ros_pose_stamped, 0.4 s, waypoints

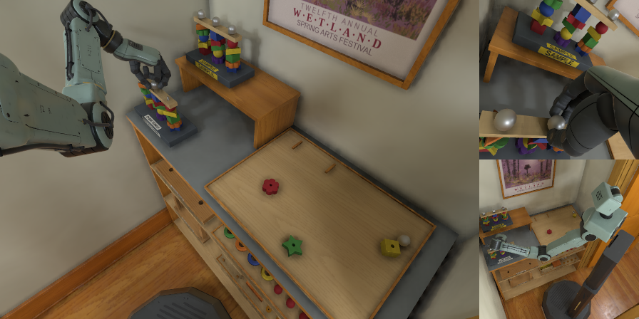R 638 278 176, 2 -2 -100, 61 -79 3, 18, tips 19 38 148, 31 75 150, 8 75 149, -13 51 68. Base. Camera 55 -283 678, 59 25 -76, 39 -92 0
pose: {position: {x: 0.6379, y: 0.2783, z: 0.1763}, orientation: {x: 0.946, y: 0.322, z: 0.006, w: 0.013}}
gripper: {position: 0.0179}
thumb: {thumb_x: 0.0187, thumb_y: 0.0378, thumb_z: 0.1480}
index: {index_x: 0.0307, index_y: 0.0750, index_z: 0.1496}
middle: {middle_x: 0.0078, middle_y: 0.0746, middle_z: 0.1487}
ring: {ring_x: -0.0134, ring_y: 0.0515, ring_z: 0.0678}
base: {forward: 0.0000, left: 0.0000, turn_left: 0.000}

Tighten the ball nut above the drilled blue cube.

pose: {position: {x: 0.6384, y: 0.2777, z: 0.1773}, orientation: {x: 0.926, y: 0.378, z: 0.007, w: 0.013}}
gripper: {position: 0.0170}
thumb: {thumb_x: 0.0188, thumb_y: 0.0368, thumb_z: 0.1480}
index: {index_x: 0.0307, index_y: 0.0752, index_z: 0.1488}
middle: {middle_x: 0.0078, middle_y: 0.0758, middle_z: 0.1488}
ring: {ring_x: -0.0134, ring_y: 0.0516, ring_z: 0.0678}
